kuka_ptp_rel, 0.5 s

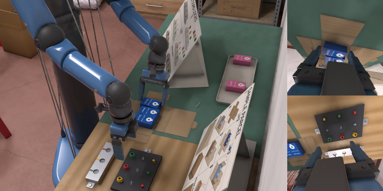R joints -15 27 56 0 -83 -21, 569 -81 94, 0 0 -100, 60 -80 0, 94. L joints 3 -16 94 22 -66 117, 371 151 35, 23 -34 -91, 81 59 -2, 88. Torso joints 837. Base. Camera 1336 -426 1012, -67 37 -65, 53 84 -6

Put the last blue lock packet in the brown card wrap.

R: PTP_REL {A1 -0.13, A2 -0.09, A3 0.13, A4 -0.04, A5 -0.05, A6 0.14}
L: PTP_REL {A1 -8.88, A2 4.70, A3 3.86, A4 -19.40, A5 -20.93, A6 -4.10}
L: GRIP(69.9)
